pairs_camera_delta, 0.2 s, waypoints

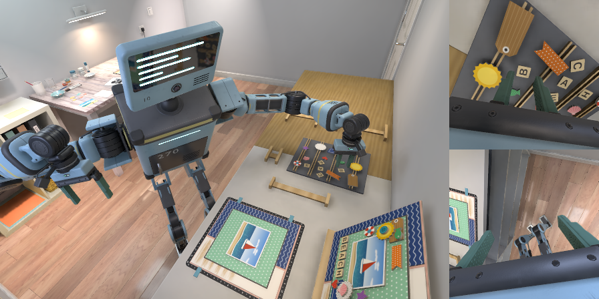R -413 148 772, 28 82 50, -96 20 21, 110. L 517 64 1082, 6 77 63, -99 -4 15, 33. Base. Camera 819, -7 -77 -63

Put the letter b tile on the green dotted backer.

R: position x=+0 y=+0 z=+0 | L: position x=+1 y=+12 z=+9 rotation rx=+0.1 ry=-0.1 rz=-0.7 | base forward=+0 left=+0 turn_left=+0.0
